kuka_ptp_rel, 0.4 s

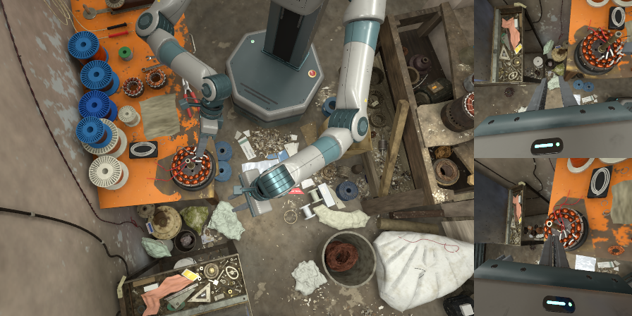R joints 74 9 -70 92 -141 94 -52, 743 45 882, 59 5 -81, -67 -53 -52, 4. L joints 67 27 -40 70 -120 90 -13, 828 235 880, 35 -29 -89, -64 -77 0, 30. Torso joints 598. Camera 892 283 1897, -19 -12 -97, -52 85 0

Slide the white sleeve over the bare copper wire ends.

R: PTP_REL {A1 4.03, A2 -3.69, A3 -7.26, A4 -5.50, A5 -3.44, A6 -1.83, A7 -9.62}
R: GRIP(0.0)
